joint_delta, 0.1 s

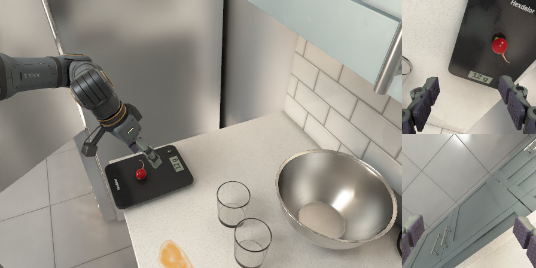R joints 56 0 59 0 -116 0, 641 -216 105, 0 0 -100, 0 100 0, 106. L joints 6 65 136 55 -111 105, 405 352 140, 24 24 -94, -91 38 -13, 76. Torso joints 749. Camera 752 -108 707, -29 68 -67, 93 38 -1

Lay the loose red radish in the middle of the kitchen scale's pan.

done
